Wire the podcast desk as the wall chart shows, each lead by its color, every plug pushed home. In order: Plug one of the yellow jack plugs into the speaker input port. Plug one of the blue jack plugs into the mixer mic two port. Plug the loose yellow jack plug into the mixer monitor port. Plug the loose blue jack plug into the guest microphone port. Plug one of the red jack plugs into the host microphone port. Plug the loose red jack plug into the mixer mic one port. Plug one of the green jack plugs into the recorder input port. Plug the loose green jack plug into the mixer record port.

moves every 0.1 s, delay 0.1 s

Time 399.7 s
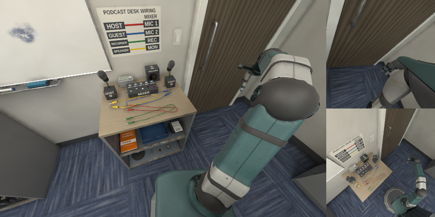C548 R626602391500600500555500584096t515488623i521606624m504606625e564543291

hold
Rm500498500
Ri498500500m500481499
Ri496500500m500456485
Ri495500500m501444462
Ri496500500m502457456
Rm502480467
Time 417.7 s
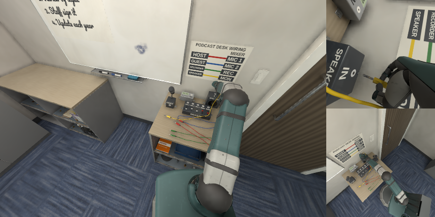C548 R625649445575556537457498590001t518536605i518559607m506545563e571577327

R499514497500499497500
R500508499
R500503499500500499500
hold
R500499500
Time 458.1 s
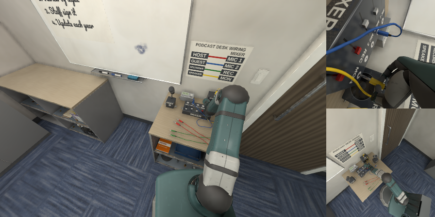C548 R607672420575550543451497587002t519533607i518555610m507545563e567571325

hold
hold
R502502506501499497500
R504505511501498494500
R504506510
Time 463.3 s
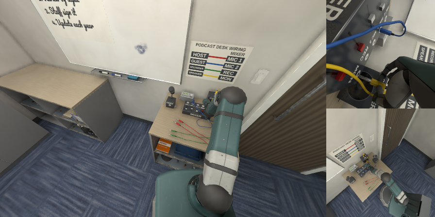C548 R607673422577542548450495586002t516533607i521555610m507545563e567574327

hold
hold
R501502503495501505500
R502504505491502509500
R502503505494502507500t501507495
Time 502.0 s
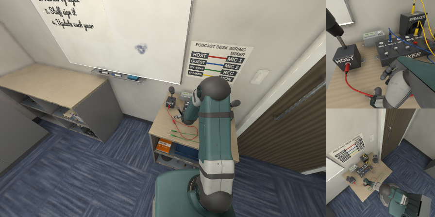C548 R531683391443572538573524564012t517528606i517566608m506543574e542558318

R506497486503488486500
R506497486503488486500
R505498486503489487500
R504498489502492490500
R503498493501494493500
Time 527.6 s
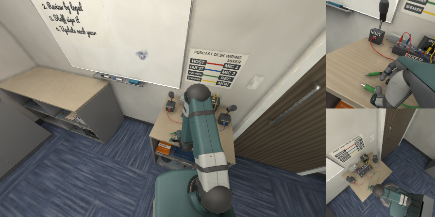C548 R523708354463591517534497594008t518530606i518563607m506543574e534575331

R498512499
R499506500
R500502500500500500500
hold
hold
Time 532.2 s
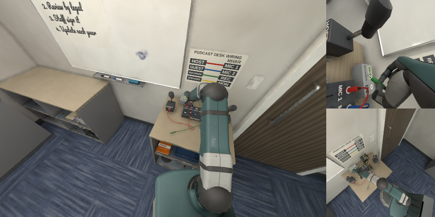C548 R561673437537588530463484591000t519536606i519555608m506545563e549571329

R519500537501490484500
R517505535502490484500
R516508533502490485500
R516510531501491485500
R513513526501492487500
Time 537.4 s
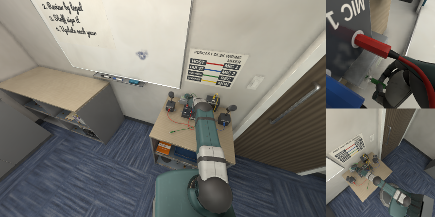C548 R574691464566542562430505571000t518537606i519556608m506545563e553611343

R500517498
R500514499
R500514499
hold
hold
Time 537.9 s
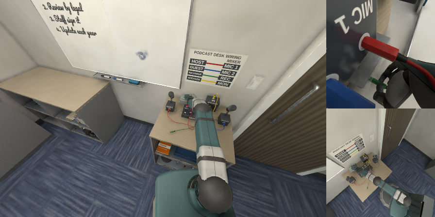C548 R574693465566542562430504571000t516537606i519556609m506545563e553613344

hold
R500509499
R500505499
R500501499
R500497499
R500497499
R500497499
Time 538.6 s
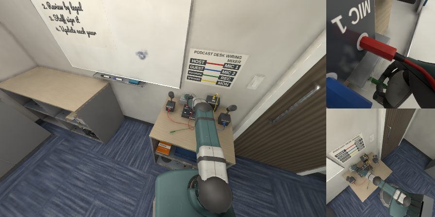C548 R574692464566543562430505571000t517537606i519556609m506545563e553611343

hold
hold
Rt502519487i504480486
Rt500507496i501492496
Rt500499500i500501500
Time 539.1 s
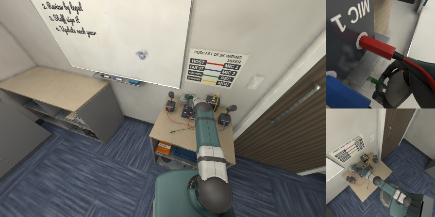C548 R574692464566542562430505571000t518537606i519556609m506545563e553610342

Rt500497500i500503500
Rt500495500i500505499
Rt499489501i499511499m500499505
Ri499509499m500498507
Rt499496500i499506499m500498507
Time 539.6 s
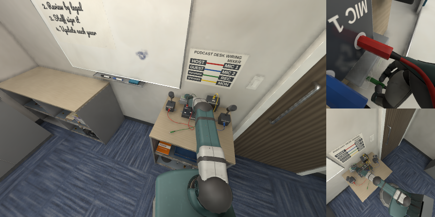C548 R574691464566542562430505571007t518531607i518561608m506545564e553610343

R499499499i500501499m500500506
R494494494500499500500t500502499i500499500m500500505
R488487489500499501500
R483475486499500504500
R481466484497501509500
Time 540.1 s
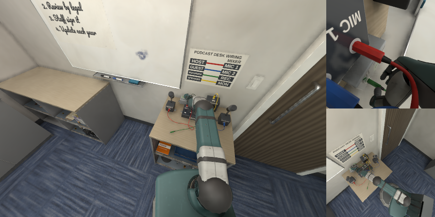C548 R572689461565543563429505571013t517527606i518566608m506543574e552605342

R483460483496503513500
R484461481496505516500
R485470476495507517500
R486481470494507517500
R487491466494508517500
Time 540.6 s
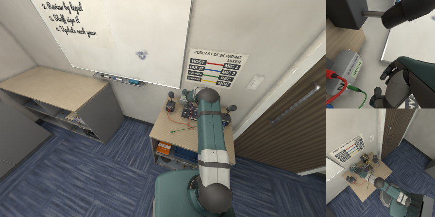C548 R562671451557561555434493575012t518527606i518566608m506543574e548581334

R487497463495508517500
R487501461495509516500
R488502460494509516500
R488503460494509516500
R487503460494510516500
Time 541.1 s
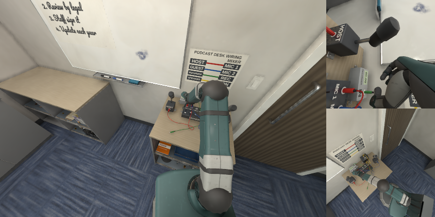C548 R554670430542581541450483585012t518527606i518566608m506543574e546566325

R487506460494510516500
R486509460494510515500
R485513460493510514500
R484517459493510514500
R483521460494510514500
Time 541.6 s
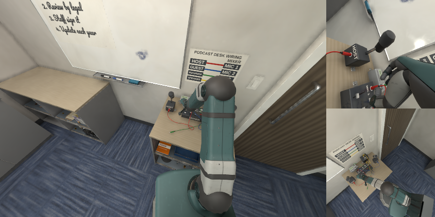C548 R546674407523594525472482594012t518527606i518566608m506543574e544557317

R481525459493510514500
R481527460493510514500
R481528460493510513500
R481527460493510513500
R482525462493510512500
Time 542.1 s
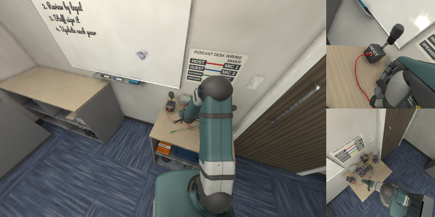C548 R535688384501599511495489599012t518527606i518566608m506543574e541557317

R486520470495507509500
R490514480496505506500
R495507490
R498502497
hold
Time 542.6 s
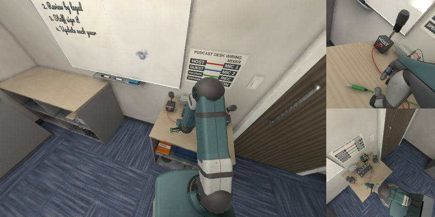C548 R529697370487599504508497600012t518527606i518566608m506543574e538560320

hold
R496505500501502503500t500499500i500501500
R492511500501505506500
R488517500502508509500
R486522500502510511500
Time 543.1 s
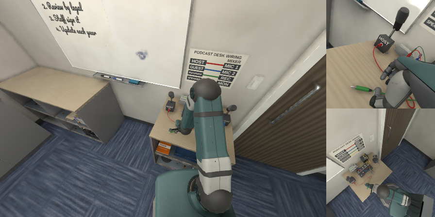C548 R526700370482598505513497599013t517527606i517567608m506543574e537562322

R489525499501509510500
R492526499501506507500
R496520500
R499514500
R500507500
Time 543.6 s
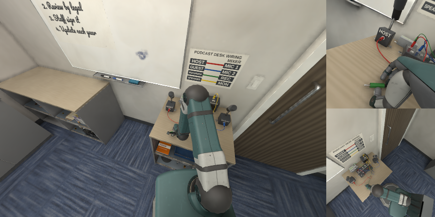C548 R521712370470595510525498597014t517527606i517567608m506543574e534575331

hold
hold
Rt500505501i500495500
R501501500
Rt500504500i500495500
Rt500503500i501495500
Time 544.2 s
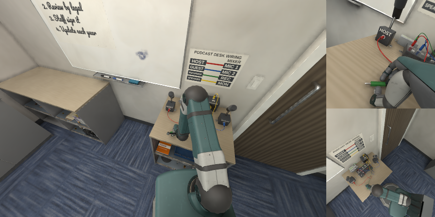C548 R521713370470595510525498597008t518530607i518563608m506543574e533577332

Ri501495500
Rt499498501i501495500
R500501500t499496500i500495500
Ri500495500
Ri500494499
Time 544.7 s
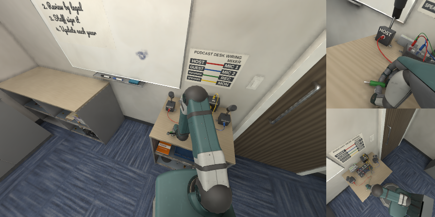C548 R521713370470595510525498597005t518530606i519556608m506543574e533577332

Rt500502500i501498498
Rt501508497i502494495m500500498
Rt501514495i502490493m500500497
Rt501514494i502488493
Rt500510496i501489495m500500497
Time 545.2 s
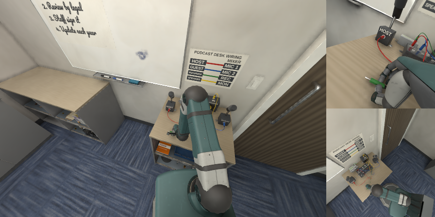C548 R521713370471595510525498597000t519533606i520553607m507543572e533577332

Rt500508496i501490495m500500497
R500500500t500505497i501492496m500500497
Rt500507496i502491495m500500497
Rt500506496i502492495m500500497
Rt499504497i501493496m500500497
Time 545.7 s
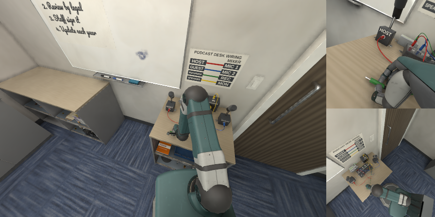C548 R521713370471595510524498597000t519534606i519554608m507543568e533577332

Rt500506496i501491495m500500497
Rt499505497i500492496m500500497
Rt499504497m500501498
R500495500t500505496
R501487500t500507495i502491494m500501499
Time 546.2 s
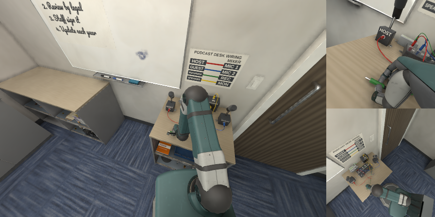C548 R521713370471595510524498597000t519534606i519554608m507544563e533577332

R503480502501499499500t499504497i501493496m500501499
R507477503501499497500
R512479504502498496500
R516483507502496494500
R519487508502495492500
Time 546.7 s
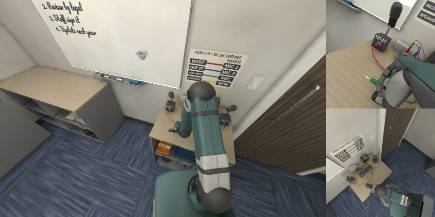C548 R525703372475596511522494597000t519534606i519554608m507545562e536568327

R520488509503495491500
R521489508503496491500
R522489508503496491500
R521489508502496491500
R521488509502495491500
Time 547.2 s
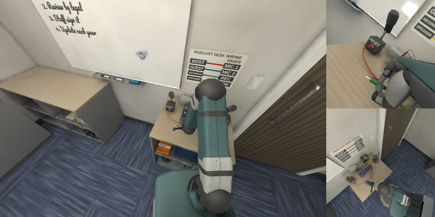C548 R537697376490598515512486598000t519534606i519554608m507545562e542563323

R521489509502495491500
R521489509502496491500
R521489508502496490500
R521489508502495490500
R521488509502495490500
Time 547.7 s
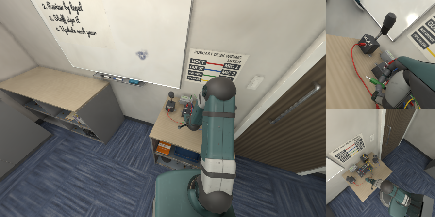C548 R548691381506598518500482598000t519534606i519554608m507545562e547559320

R521488509502496490500
R523489510501495489500
R525490514501494488500
R527491520501493486500
R529494527501493485500t499505496i502492495
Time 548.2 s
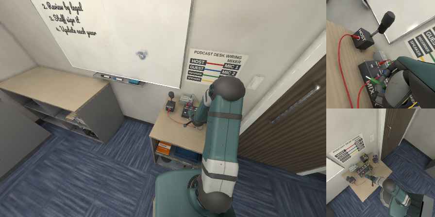C548 R561684388524595522486481597000t519534606i519554608m507545562e551557317

R529495532501492484500
R529496533501492484500t499507495i502491494
R529496533501492484500t499508494i501489493
R529497533500492483500t499510494i501488493
R528497533500492483500t500511493i501487492
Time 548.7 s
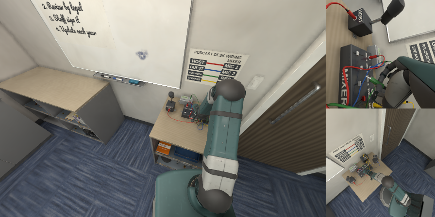C548 R577682406547584529466487593000t518534606i520554608m507545562e556562321

R528496533500492483500t500513492i501485491
R528497532500492484500
R527499531500493484500
R522503526500494486500i502486490
R514508516500496491500t502515491i503483488
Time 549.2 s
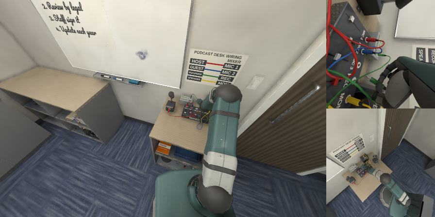C548 R593680424565567537450500587000t518535606i520553609m507545562e561572327

R507509508500498495500t501514492i502484490
Rt501510495i502488493
R500501501t500507497i502491495
hold
hold
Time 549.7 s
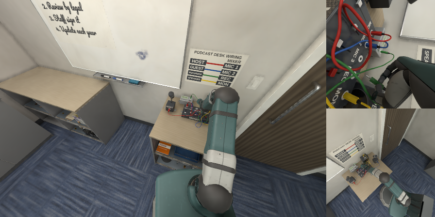C548 R596683427568563539448503585000t519534607i519553609m507545562e563577330

hold
R499501499502499497500
R499503497504497494500
R499506496506495490500
R498507495508494487500
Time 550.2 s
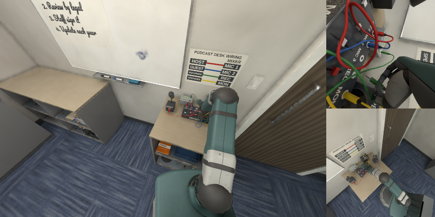C548 R596683426570557543446503584000t519534607i519553609m507545562e563578331

R498507495509494485500
R499509495509495486500
R499511496507497490500
R499514497504498494500
R500510499502499497500
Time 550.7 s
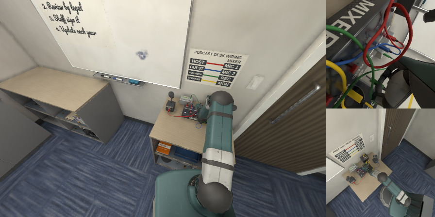C548 R595687424576533556440504580000t519534607i519553609m507545562e563585334

hold
hold
hold
R501501504
R502503507
R502504507
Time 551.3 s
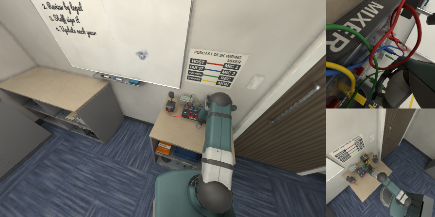C548 R595689425576531556439505579000t519534607i519553609m507545562e564589336

R501503505
R501502504
R501502503
R500501501
R498501499499500501500
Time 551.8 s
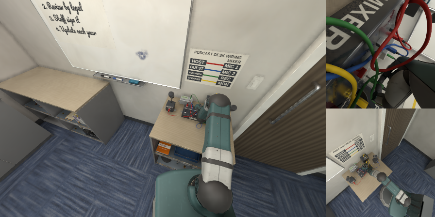C548 R596691428576531556440505580000t519534607i519553609m507545562e564591336

R498500497
R498500497499500502500
R499502498
R499503499499500501500
hold
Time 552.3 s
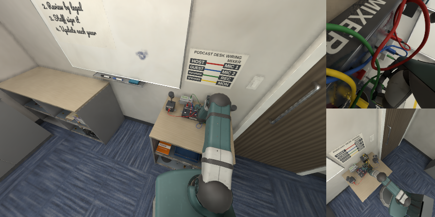C548 R596691427576534556440504580000t519534607i519553609m507545562e564590336

Rt500509495i502490493
R500501499t500511494i502488492
Rt500512493i502487491
Rt500514493i502485490
Rt501515491i503484488
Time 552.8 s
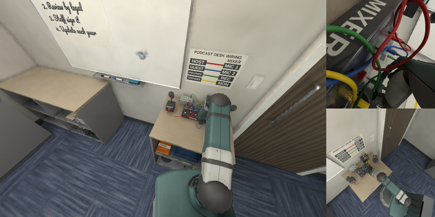C548 R595692427576534555440504580000t519534607i520553609m507545562e564590336

Rt501517490i503482487
hold
hold
R500504500499500501500t502519488i505480485
R500507499t503525483i506476479
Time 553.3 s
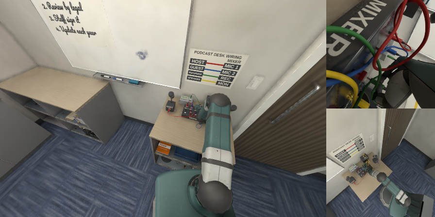C548 R595692427576534555440505580000t518534607i519553609m507545562e564590336

R500511499499500501500t503526482i506475478
R500512499
R500514498i507475477
R500516498
R501513499
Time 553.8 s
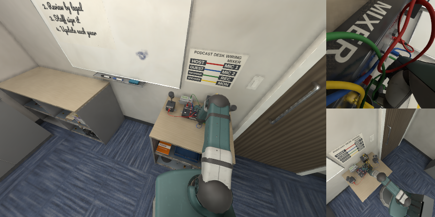C548 R596695427576535555440504580000t516535607i519553610m507545562e564593338

hold
hold
R501507499
R501503499
R501500499
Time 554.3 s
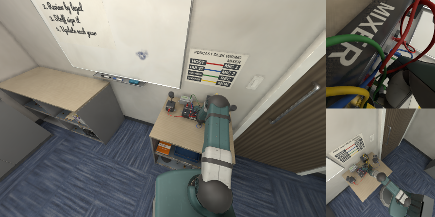C548 R595695427576536555440504580000t515535607i519553610m507545562e564594338

R501497499
R501497499
Rt505526481i507474477
R500498499
hold
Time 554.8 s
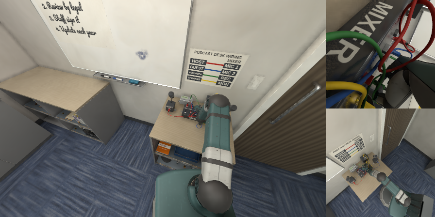C548 R596695426576536555440504580000t517535607i519553610m507545562e564592337

hold
hold
hold
hold
hold
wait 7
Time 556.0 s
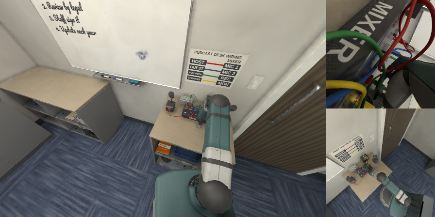C548 R596695426576536555440505580000t517535607i519553610m507545562e564592337

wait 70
Rt505526482
Rt503517489i504484486m500500502
Rt500500497i500504495m500499507
Rt499487501i498520498
Rt498483500i498522498m500499509
Rt499482501i498520500
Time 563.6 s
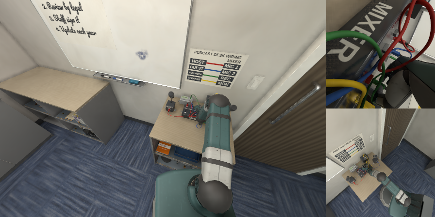C548 R596695426576536555440505580009t517530606i518564607m507544569e564592337

Rt500487499i499508500m500500505
Rt501491499i500501501
R499499499t501497499i500499500
R494494495t501506499i501495499m500500498
R489488491500499500500t501513497i501491497m500500497
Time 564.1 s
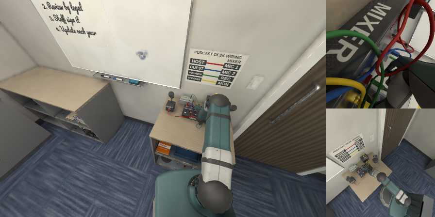C548 R595694426576536555440505580029t516515607i517576607m507544575e564592337

R486479487499499502500t501515496i501488496
R486472485497500505500t500498500i499503501m500500502
R490464484495502509500
R495461483493504512500
R496468480493506514500t500496501
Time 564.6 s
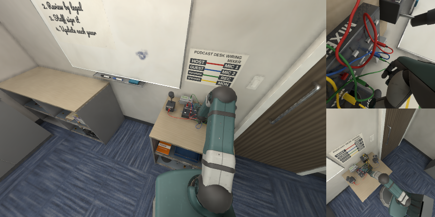C548 R589680418572546552440503580023t516521606i517573607m507544574e560576330

R495479478495508516500
R495489477496509516500
R494494477497509516500
R494497477498509516500
R494498476498510515500
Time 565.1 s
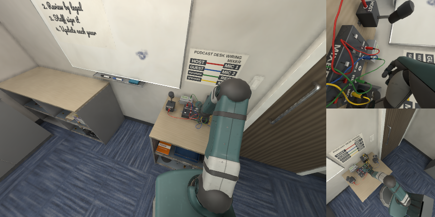C548 R585673406561569538453494588026t516519606i516575607m507544575e558560319

R494497476497510515500
R494497477497510515500
R494498477498510514500
R494499476498511514500
R494498476498511514500
